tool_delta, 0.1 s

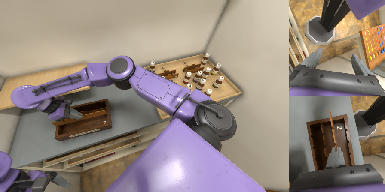R -328 527 245, 33 94 9, 27 -1 -96, 3. L -275 475 -75, 34 86 -37, -18 -32 -93, 94. Base. Head -44 55. Camera 640, 0 82 57, 100 0 0

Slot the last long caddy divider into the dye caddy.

R498499505500500500497 L501500500 B500500500
